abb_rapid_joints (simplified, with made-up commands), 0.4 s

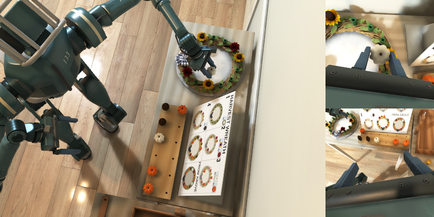R joints 63 51 -23 140 -90 88 25, 356 -121 1127, 47 60 -65, 80 -59 3, 110. L joints 52 87 -61 103 -118 52 44, 493 516 906, 57 18 -80, 31 -95 0, 44. Torso joints 356. Base. Camera 854 -151 2336, -26 25 -93, 73 69 -2
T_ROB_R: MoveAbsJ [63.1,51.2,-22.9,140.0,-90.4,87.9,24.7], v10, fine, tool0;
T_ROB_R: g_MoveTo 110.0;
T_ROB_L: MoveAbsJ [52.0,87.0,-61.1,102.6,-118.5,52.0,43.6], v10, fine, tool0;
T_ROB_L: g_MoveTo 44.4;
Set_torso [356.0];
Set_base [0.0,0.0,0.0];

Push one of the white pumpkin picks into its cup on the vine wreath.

T_ROB_L: MoveAbsJ [52.8,82.6,-59.8,90.0,-114.7,50.9,34.6], v150, fine, tool0;
T_ROB_L: g_MoveTo 38.0;
